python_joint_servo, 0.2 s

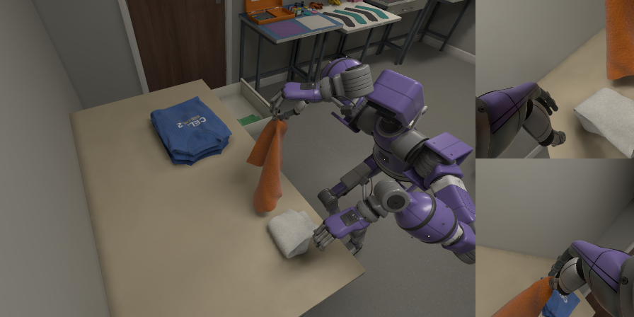R joints 170 0 -87 49 54 -111 69, 631 -70 1206, 31 -28 -91, 68 -61 42, 0, tips 14 41 123, 21 55 125, 4 58 125, -12 51 122. L joints 131 56 -67 104 70 -78 37, 618 216 947, 14 -2 -99, -98 17 -14, 43, tips 15 -18 124, 21 -76 126, 4 -76 126, -13 -76 122. Torso joints 219. Base. Camera 1046 420 1697, -34 -59 -73, -88 48 2
right.servo_j([2.964, -0.005, -1.515, 0.853, 0.940, -1.936, 1.207])
right.gripper.move(0.000)
right.move_thumb(0.014, 0.041, 0.123)
right.move_index(0.021, 0.055, 0.125)
right.move_middle(0.004, 0.058, 0.125)
right.move_ring(-0.012, 0.051, 0.122)
left.servo_j([2.283, 0.973, -1.165, 1.817, 1.216, -1.365, 0.652])
left.gripper.move(0.043)
left.move_thumb(0.015, -0.018, 0.124)
left.move_index(0.021, -0.076, 0.126)
left.move_middle(0.004, -0.076, 0.126)
left.move_ring(-0.013, -0.076, 0.122)
torso.move(0.219)
base.move(0.000, 0.000, 0.000)

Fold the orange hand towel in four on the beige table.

right.move_thumb(0.018, 0.058, 0.116)
right.move_index(0.020, 0.043, 0.120)
right.move_middle(0.004, 0.051, 0.123)
left.move_ring(-0.013, -0.075, 0.122)
